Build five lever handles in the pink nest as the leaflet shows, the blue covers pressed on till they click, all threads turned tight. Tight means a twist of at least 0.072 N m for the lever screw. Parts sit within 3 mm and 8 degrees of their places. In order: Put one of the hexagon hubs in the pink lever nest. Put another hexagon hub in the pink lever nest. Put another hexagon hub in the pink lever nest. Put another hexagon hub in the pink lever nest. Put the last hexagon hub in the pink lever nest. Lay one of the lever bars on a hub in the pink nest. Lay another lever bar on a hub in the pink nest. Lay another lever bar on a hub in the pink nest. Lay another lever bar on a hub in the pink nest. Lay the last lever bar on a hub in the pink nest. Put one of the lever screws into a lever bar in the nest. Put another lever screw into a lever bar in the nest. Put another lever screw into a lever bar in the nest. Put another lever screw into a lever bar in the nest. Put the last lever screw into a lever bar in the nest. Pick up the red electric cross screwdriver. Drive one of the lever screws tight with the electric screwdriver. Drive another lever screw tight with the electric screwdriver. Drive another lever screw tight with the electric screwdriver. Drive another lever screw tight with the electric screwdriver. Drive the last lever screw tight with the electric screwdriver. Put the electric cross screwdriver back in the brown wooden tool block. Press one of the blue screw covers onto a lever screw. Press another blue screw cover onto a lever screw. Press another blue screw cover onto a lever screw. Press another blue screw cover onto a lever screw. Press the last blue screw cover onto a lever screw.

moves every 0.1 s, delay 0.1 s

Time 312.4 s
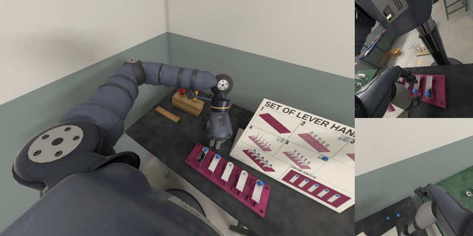C553 R700578254471573561595516526096t515488623i521606624m504606625r487607622l472604602e628573181 L534613302500600501497499600030t515476624i524431625m506430625r490460566l479461559e461563344 E535552

R459486484500502501500e484496456
R465490487500504501500e486508473
R476494490500504500500e490516488
R487496493500504500500e494514496
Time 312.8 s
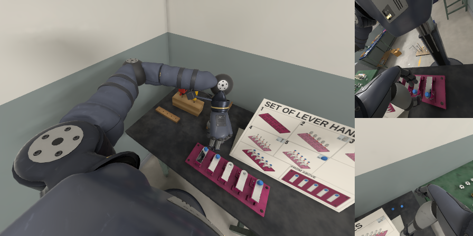C552 R684573248474574562596516522096t515488623i521606624m504606625r487607622l472604602e623573165 L534613302500600501497499600030t515476624i524431625m506430625r490460566l479461559e461563345 E535552

R494497496
hold
hold
hold
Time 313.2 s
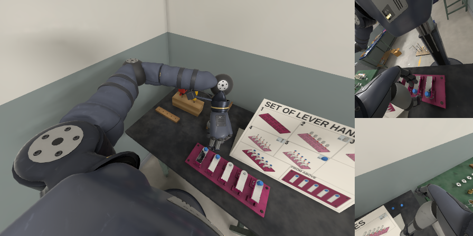C553 R682572246475574563597516519096t515488623i521606624m504606625r487607622l472604602e621577163 L534613302500600501497499600030t515476624i524431625m506430625r490460566l479461559e461563344 E535552

hold
L500500500 B500500507
B500500521
R500500501 L499500500 B500500539
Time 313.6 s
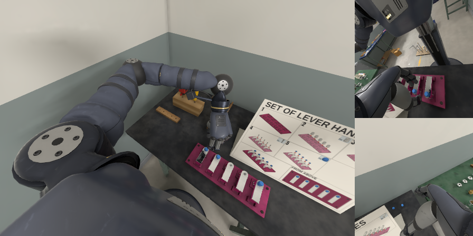C553 R682572246475574563597516519096t515488623i521606624m504606625r487607622l472604602e621577163 L534613302500600501497499600030t515476624i524431625m506430625r490460566l479461559e462563345 E535552

R499500503 B500500553
R498499504 B500500563
L498500502 B500500567
B500500566
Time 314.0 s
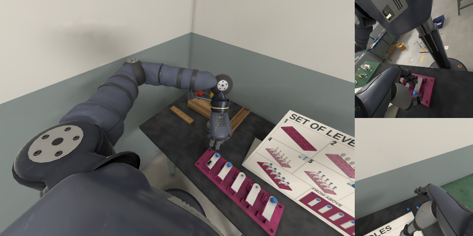C553 R682572246475574563597516519096t515488623i521606624m504606625r487607622l472604602e620577160 L534613302500600501497499600030t515476624i524431625m506430625r490460566l479461559e464563345 E535552

B500500560
B500500549
L501500499 B500500535
R501500498 B500500517
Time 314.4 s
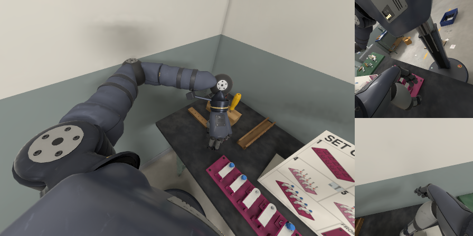C553 R682572246475574563597516519096t515488623i521606624m504606625r487607622l472604602e621577161 L533613302500600501497499600030t515476624i524431625m506430625r490460566l479461559e462563344 E535552

R501500497 B499500506
L501500498 B498500504
R500500498 B495500510
B493500517
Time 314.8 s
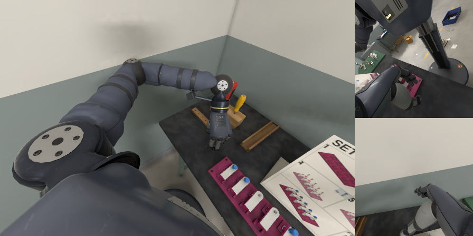C553 R682572246475574563597516519096t515488623i521606624m504606625r487607622l472604602e621577163 L534613302500600501497499600030t515476624i524431625m506430625r490460566l479461559e461564345 E535552

B491500523
R498499501 B489500528
R499500501 B487500533
B485499538
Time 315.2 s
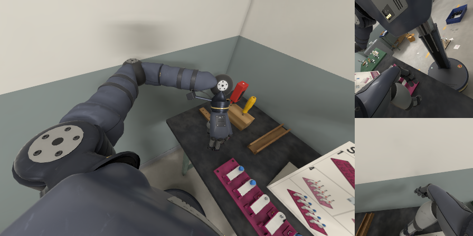C553 R682572246475574563597516519096t515488623i521606624m504606625r487607622l472604602e621577162 L534613301500600501497499600030t515476624i524431625m506430625r490460566l479461559e463563345 E535552

L499499500 B482499543
B480499547
B479499551
R499499500 B478499556
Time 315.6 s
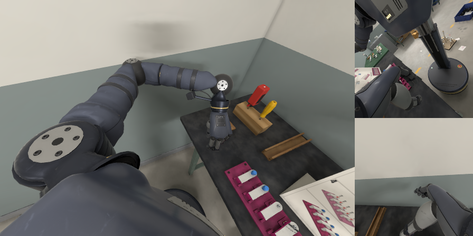C553 R682572246475574563597516519096t515488623i521606624m504606625r487607622l472604602e621577162 L534613302500600501497499600030t515476624i524431625m506430625r490460566l479461559e464563346 E535552

B476499560
R500500501 B474498564
B472498568
B471498570
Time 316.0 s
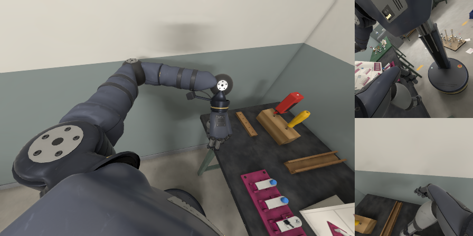C553 R682572247475574563597516519096t515488623i521606624m504606625r487607622l472604602e620577161 L533613302500600501497499600030t515476624i524431625m506430625r490460566l479461559e465563346 E535552

B470498572
B469498576
B468498579
B467497581
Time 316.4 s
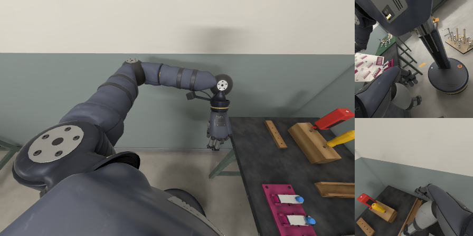C553 R682572247475574563597516519096t515488623i521606624m504606625r487607622l472604602e621577161 L534613302500600501497499600030t515476624i524431625m506430625r490460566l479461559e465563347 E535552

L499500500 B466497583
R499499500 B465497584
B465497584
B465497585
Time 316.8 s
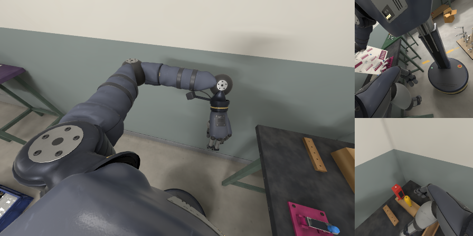C553 R682572247475574563597516519096t515488623i521606624m504606625r487607622l472604602e621577161 L533613302500600501497499600030t515476624i524431625m506430625r490460566l479461559e466563347 E535552

B465497586
B464497586
B464497586
B465497585
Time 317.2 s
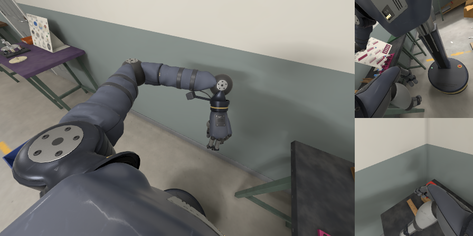C553 R682572247475574563597516519096t515488623i521606624m504606625r487607622l472604602e621577161 L533613302500600501497499600030t515476624i524431625m506430625r490460566l479461559e466563347 E535552

B466497585
B466497583
B466497582
B467497580
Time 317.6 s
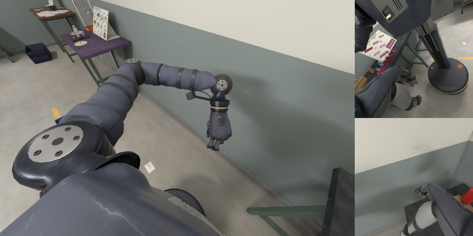C553 R682572247475574563597516519096t515488623i521606624m504606625r487607622l472604602e621577161 L533613302500600501497499600030t515476624i524431625m506430625r490460566l479461559e466563347 E535552

B468497578
B469497574
B471497571
B472497568
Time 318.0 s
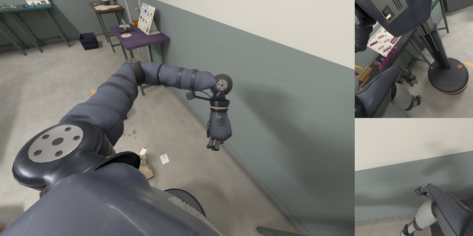C553 R682572247475574563597516519096t515488623i521606624m504606625r487607622l472604602e621577161 L534613302500600501497499600030t515476624i524431625m506430625r490460566l479461559e465563346 E535552

B473497565
R500500499 B474498561
B476498556
B478498553
